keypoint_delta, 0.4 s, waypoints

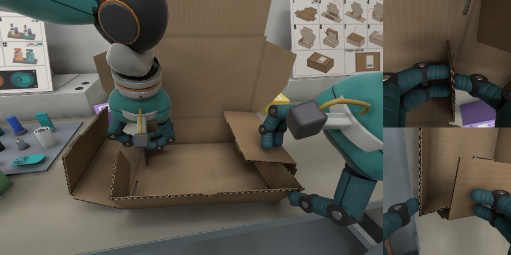R 128 174 163, -20 89 40, -17 -44 88, 62, tips 0 -42 140, 12 35 135, -12 39 139. L -94 213 263, -15 94 30, -98 -9 -19, 0, tips 0 12 129, 12 -5 129, -12 -2 128. Base. Head 0 33. Camera 253, 0 55 84, 100 0 0

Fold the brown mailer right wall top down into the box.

R503507503490487532495501489t500517496i500490497m500487496 L501507499499500500499501500t500481487i500514492m500511493 B500500500 E498497
